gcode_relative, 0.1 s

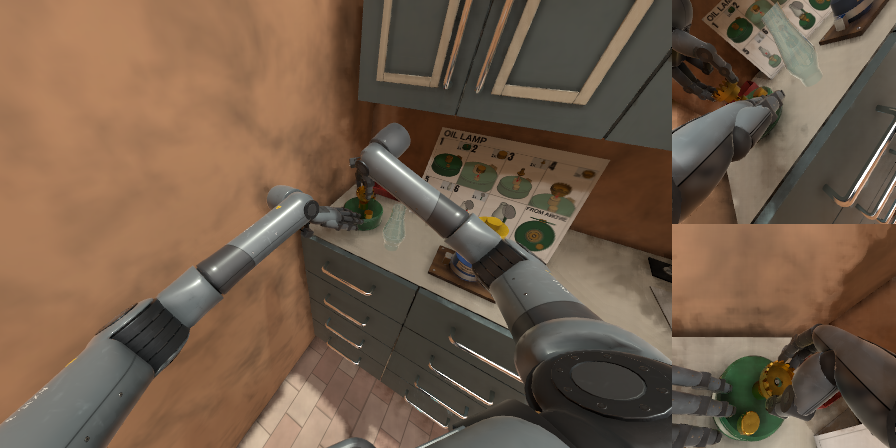R 706 -301 122, 1 -2 -100, 100 -10 1, 50, tips 16 14 124, 27 80 125, 6 81 125, -14 43 57. L 621 -167 23, 4 -11 -99, -28 95 -11, 31, tips 58 -103 74, 34 -145 95, 6 -156 98, -22 -144 96. Base. Head -17 41. Camera 128 -24 530, 72 -22 -66, -30 -96 0

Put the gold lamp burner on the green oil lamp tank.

T1 G91 G1 X-0.1 Y0.7 Z-1.9 A0.0 B0.0 C0.0 S34.8
T2 G91 G1 X0.0 Y0.0 Z0.0 A0.0 B0.0 C0.0 S15.8
T2 M100 (middle) 0.0 1.3 1.4
